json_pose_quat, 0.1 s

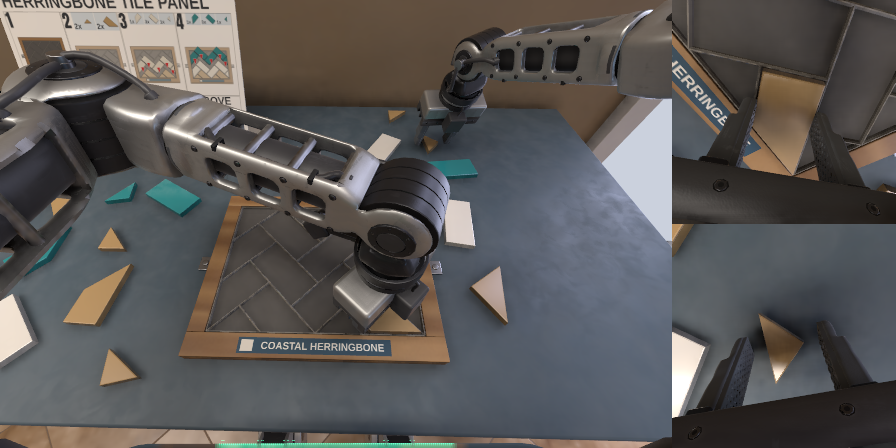R 651 -218 19, 32 3 -95, 8 -100 0, 55. L 254 -53 32, 0 -1 -100, 69 -72 0, 47. Base. Head 0 53. Camera 114 0 405, 61 0 -80, 0 -100 0
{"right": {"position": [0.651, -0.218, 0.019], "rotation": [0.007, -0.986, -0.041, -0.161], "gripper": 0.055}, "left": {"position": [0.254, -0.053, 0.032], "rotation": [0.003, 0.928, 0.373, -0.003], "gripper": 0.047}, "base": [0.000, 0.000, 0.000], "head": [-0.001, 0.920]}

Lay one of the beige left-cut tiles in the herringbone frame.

{"right": {"position": [0.651, -0.218, 0.020], "gripper": 0.015}, "left": {"gripper": 0.062}}
